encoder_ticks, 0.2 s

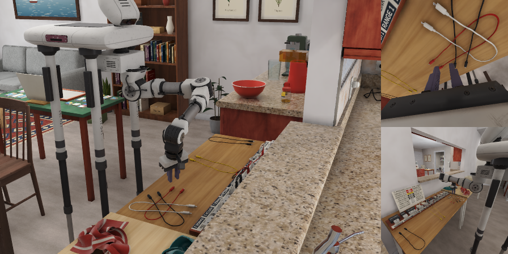R joints -7 97 105 98 -105 -88 -59, 605 -280 841, -17 24 -96, -48 -87 -13, 24. Torso joints 637. Base. Camera 1321 -1523 1564, -43 84 -33, 89 45 -1
1964,3151,3248,3158,857,1044,1374,24,637,0,0,2048

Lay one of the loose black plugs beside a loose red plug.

2012,3087,3266,3089,770,964,1468,24,637,0,0,2048
